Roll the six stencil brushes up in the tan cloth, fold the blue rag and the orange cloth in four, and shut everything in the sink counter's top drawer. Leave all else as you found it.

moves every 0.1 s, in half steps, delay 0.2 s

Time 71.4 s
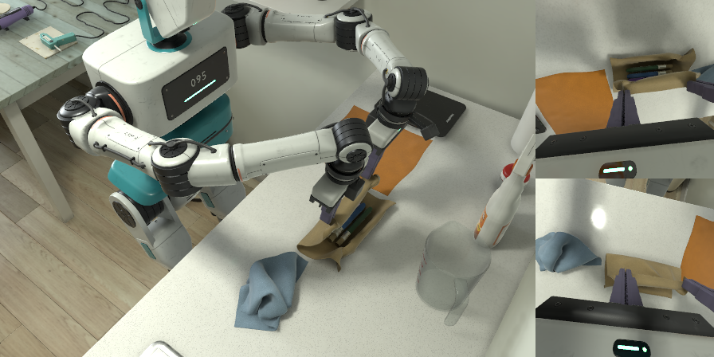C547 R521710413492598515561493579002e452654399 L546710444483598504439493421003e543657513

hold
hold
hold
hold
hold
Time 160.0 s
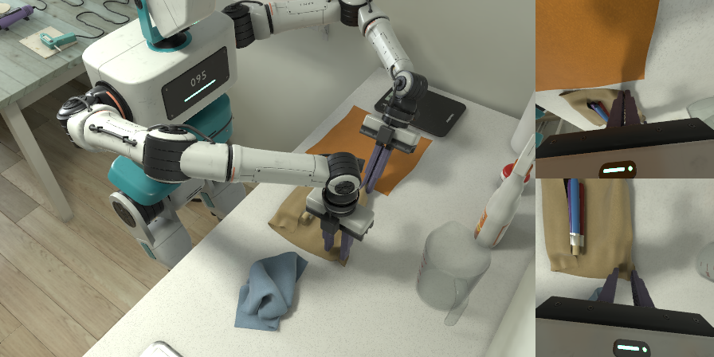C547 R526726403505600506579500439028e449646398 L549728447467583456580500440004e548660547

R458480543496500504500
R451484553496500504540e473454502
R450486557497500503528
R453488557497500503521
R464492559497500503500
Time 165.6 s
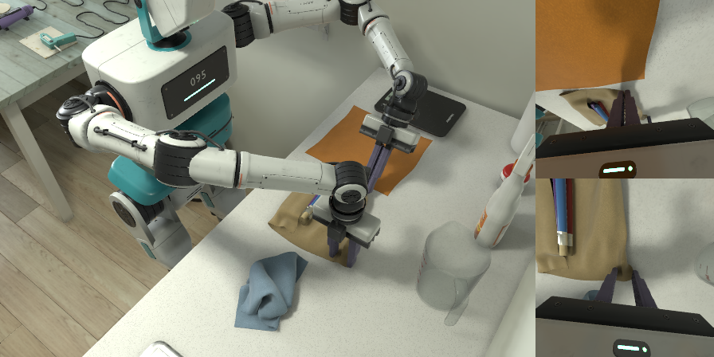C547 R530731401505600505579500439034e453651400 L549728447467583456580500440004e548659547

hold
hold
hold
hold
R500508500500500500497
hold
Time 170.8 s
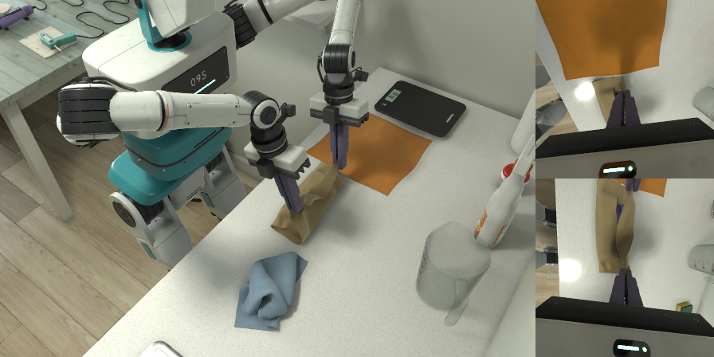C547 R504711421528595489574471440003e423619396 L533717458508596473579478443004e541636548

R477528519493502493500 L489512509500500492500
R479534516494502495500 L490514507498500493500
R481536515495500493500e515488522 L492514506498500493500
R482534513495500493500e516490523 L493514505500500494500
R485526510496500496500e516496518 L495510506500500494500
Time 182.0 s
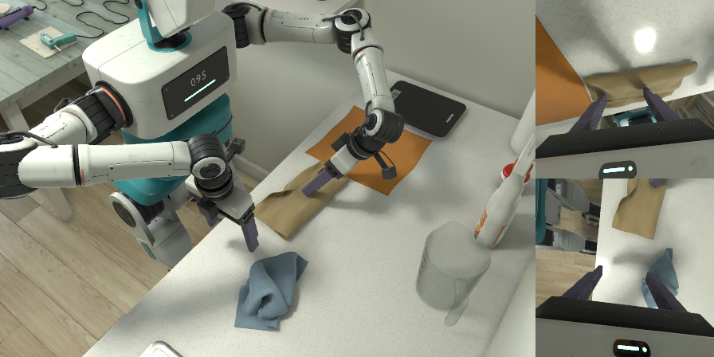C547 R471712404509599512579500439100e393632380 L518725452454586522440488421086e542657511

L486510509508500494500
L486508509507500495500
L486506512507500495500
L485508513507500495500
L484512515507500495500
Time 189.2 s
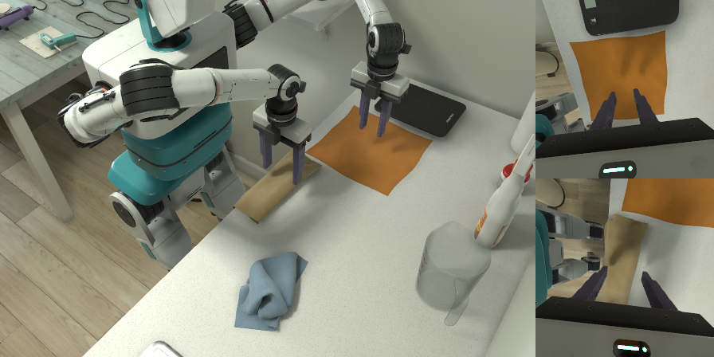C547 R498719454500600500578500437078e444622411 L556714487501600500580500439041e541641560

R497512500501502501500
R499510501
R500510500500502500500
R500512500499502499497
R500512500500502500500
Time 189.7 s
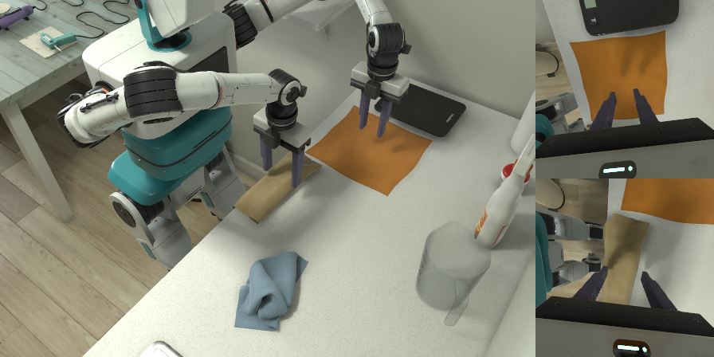C547 R498722454500600501576501436078e445623411 L556714487501600500580500439041e541641560

R500512500
R500510500
R500510500
R500512500
R499512501
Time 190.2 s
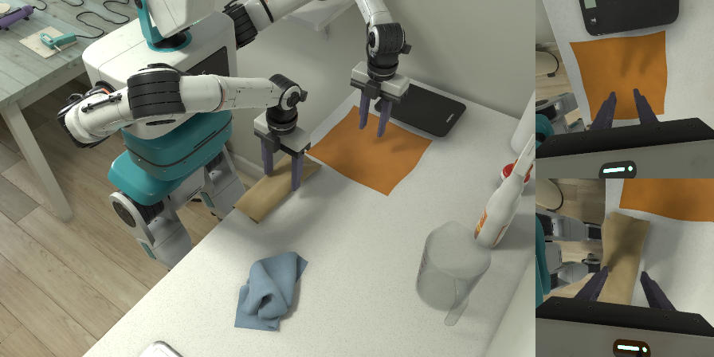C547 R498725454500600500576501435075e446624411 L556714487501600500580500439041e541641560

R500512500
R500512500
R500510500e502498507
R500512500
R501498499e500502497
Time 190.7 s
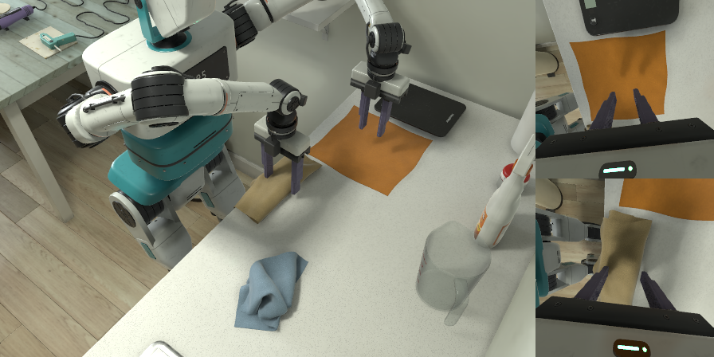C547 R498728455499600501576501435075e447626411 L556714487501600500580500439041e541641560

Re500502494
hold
hold
R500500500
hold
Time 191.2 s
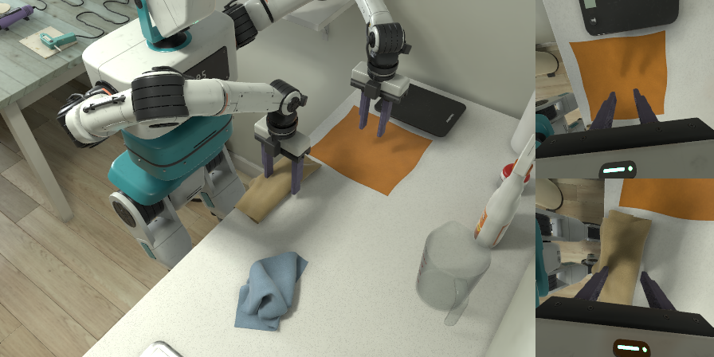C547 R498728455499600501576501435075e447626411 L556714487501600500580500439041e541641560

hold
hold
hold
R499494501499500499505
R496488502499500499519
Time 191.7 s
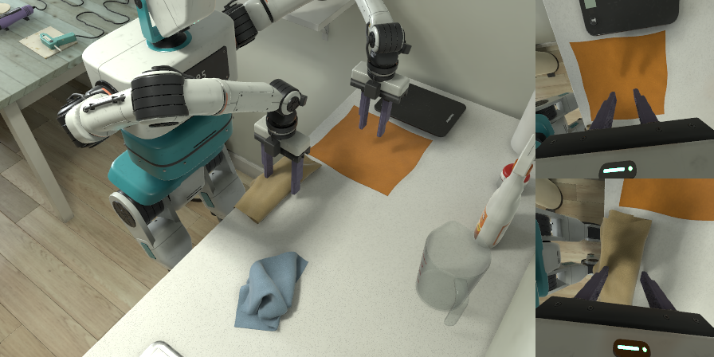C547 R498728455500600501576501435075e447626411 L556714487501600500580500439041e541641560

R493490505
R492496506500500500522
R493500505
R494502503
R497502503
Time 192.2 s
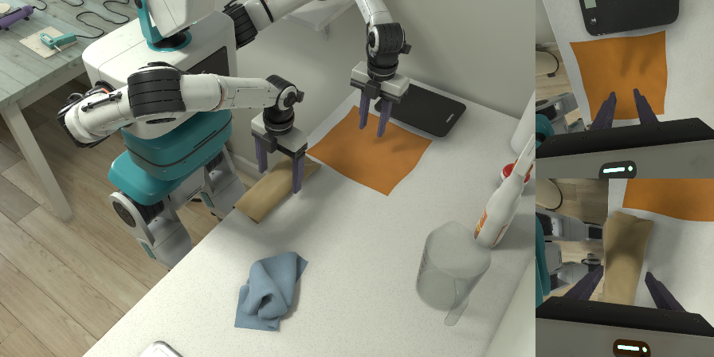C547 R496726456500600500576500435097e446624411 L556714487500600500580500439041e541641560

hold
hold
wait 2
R500504500
R500506500
R500508500
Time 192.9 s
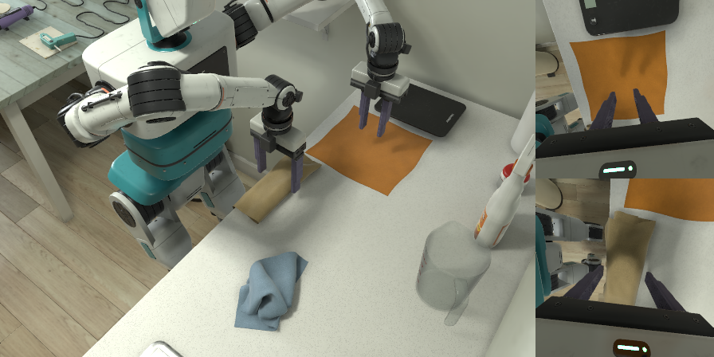C547 R496726456500600500576500435097e446624412 L556714487501600500580500439041e541641560

R500510500
R500512500
R500512500
R499512501
R499510501
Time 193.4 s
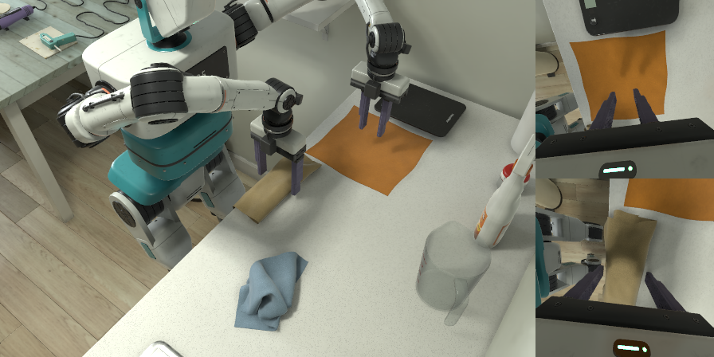C547 R496729456500600500576500435097e447625412 L556714487501600500580500439041e541641560

R500508500
R500506500
R500504500
hold
hold
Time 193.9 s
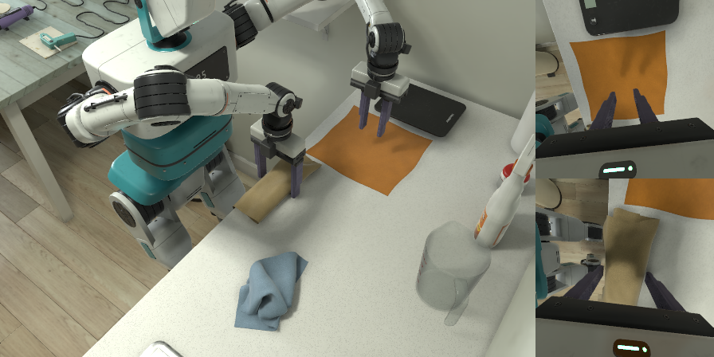C547 R496731456500600500576500435097e448626412 L556714487501600500580500439041e541641560

R500498500500500500496
hold
R499498501
hold
hold
R500500500500500500496
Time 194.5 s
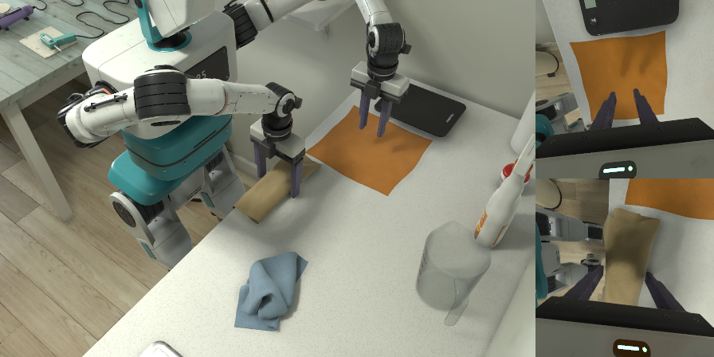C547 R495731456500600500576500435093e448626412 L556714487501600500580500439041e541641560

hold
R499500499500500500496
hold
R500500500
hold
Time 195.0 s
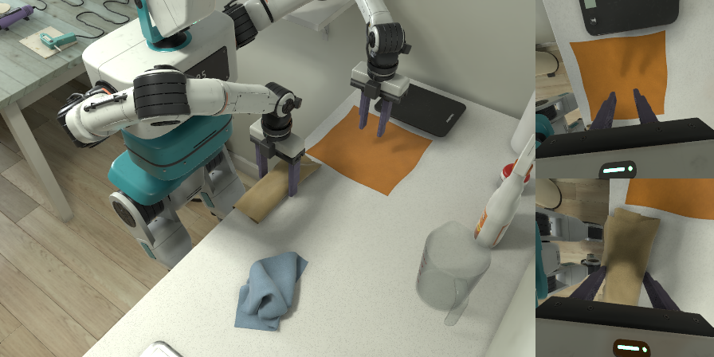C547 R495731456500600500576500435085e448626412 L556714487501600500580500439041e541641560

R499500501500500500496
hold
hold
hold
R500500500500500500496
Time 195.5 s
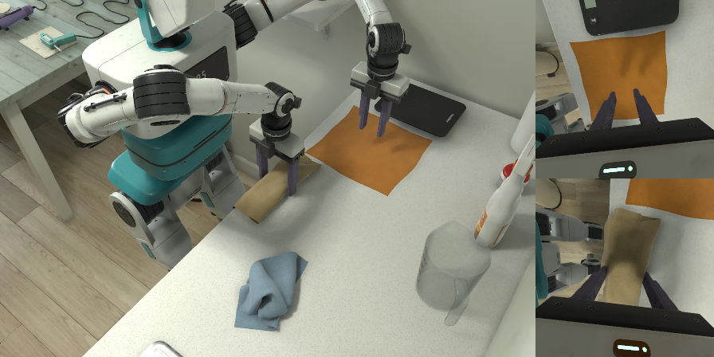C547 R495731456500600500576500435081e448626412 L556714487501600500580500439041e541641560

R499500501
hold
hold
hold
hold
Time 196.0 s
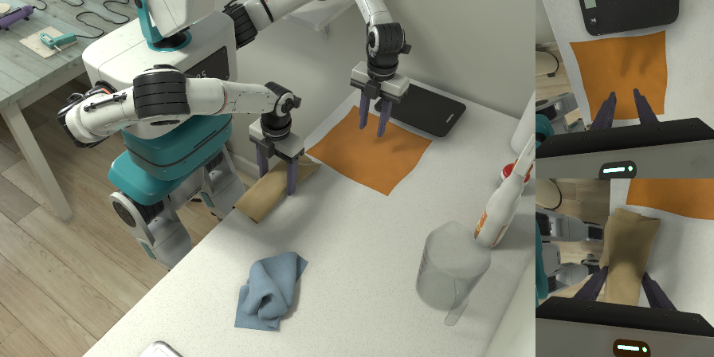C547 R495731457500600500576500435077e448625412 L556714487501600500580500439041e541641560

R500500500500500500496
hold
R499500501
hold
hold
R500500500500500500497
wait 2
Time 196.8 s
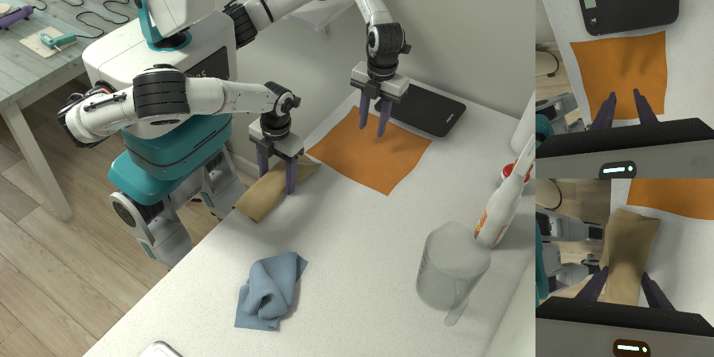C547 R495731457500600500576500435072e448625412 L556714487501600500580500439041e541641560

R500500500500500500497
hold
R500500500500500500496
hold
R497500500500500500496
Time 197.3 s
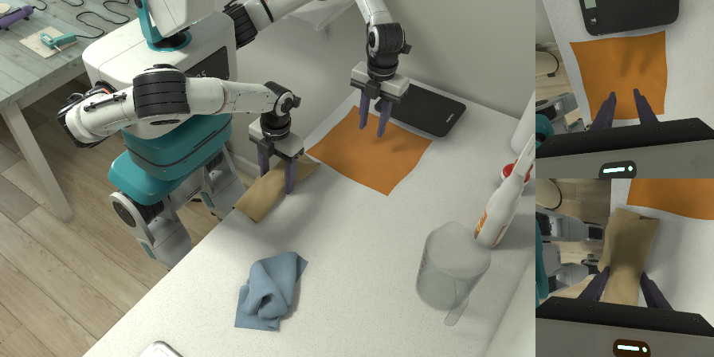C547 R495731457500600500576500435064e448625412 L556714487501600500580500439041e541641560

hold
R499500501
R499502501500500500496
hold
hold
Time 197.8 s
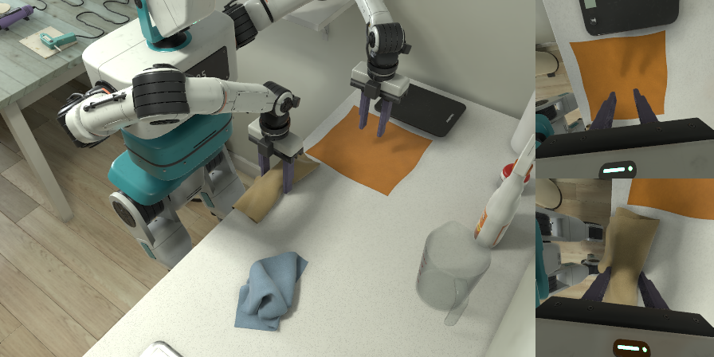C547 R494731457500600500576500435056e447625412 L556714487501600500580500439041e541641560

hold
hold
hold
R500500500500500500496
hold
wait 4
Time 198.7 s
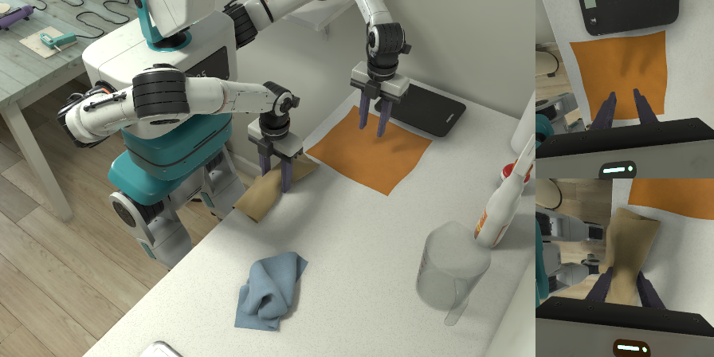C547 R494731457501600500576500435053e448625412 L556714487501600500580500439041e541641560

R500500500500500500496
hold
hold
hold
R500500500500500500496
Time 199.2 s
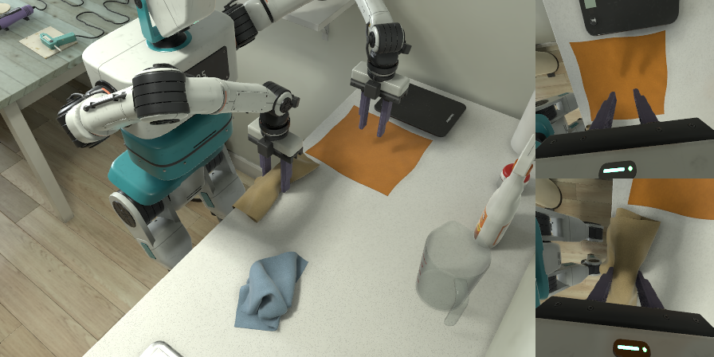C547 R494731457501600500576500435049e448625412 L556714487501600500580500439041e541641560

hold
hold
hold
hold
hold
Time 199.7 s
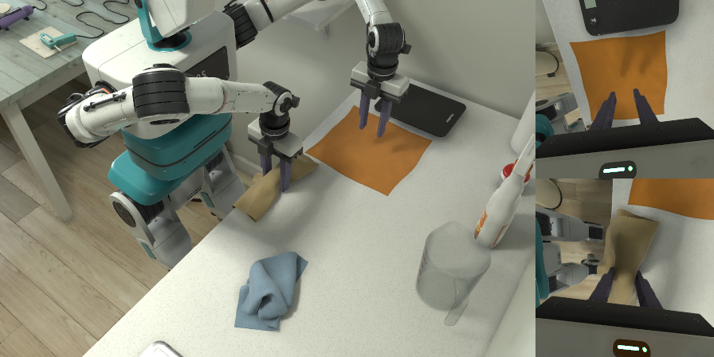C547 R494731457500600500576500435045e448625412 L556714487501600500580500439041e541641560

hold
hold
hold
hold
hold
hold
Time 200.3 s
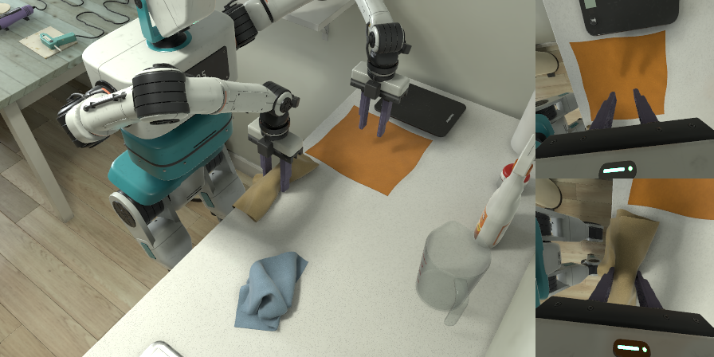C547 R494731457501600500576500435045e447625412 L556714487501600500580500439041e541641560

hold
hold
hold
hold
hold
hold
